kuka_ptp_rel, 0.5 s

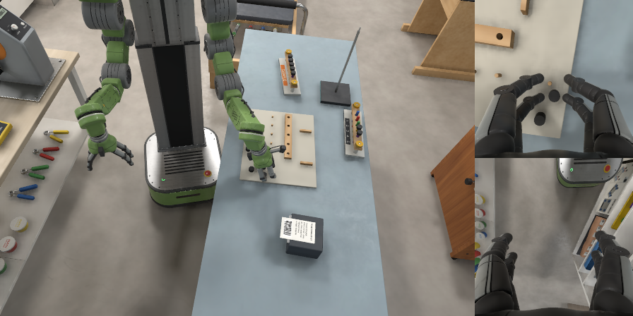R joints 11 -33 78 69 117 152 16, 423 -264 62, 0 0 -100, 0 100 0, 126, tips 18 -74 147, 18 74 147, -18 74 147, -18 -74 147. L joints 5 1 49 60 111 132 -68, 546 320 41, 5 34 -94, 99 -15 -1, 30, tips 18 23 146, 18 -24 146, -18 -23 146, -18 23 147. Torso joints 668. Base. Camera 1224 15 1143, -56 15 -82, 19 98 5

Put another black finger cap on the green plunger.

L: PTP_REL {A1 -0.06, A2 0.15, A3 -1.05, A4 0.30, A5 0.86, A6 -1.39, A7 1.27}
L: GRIP(22.6)
L: SET_thumb({thumb_x 0.0, thumb_y -5.0, thumb_z 0.0})
L: SET_index({index_x 0.0, index_y 5.4, index_z 0.0})
L: SET_middle({middle_x 0.0, middle_y 3.7, middle_z -0.1})
L: SET_ring({ring_x 0.0, ring_y -5.1, ring_z 0.0})
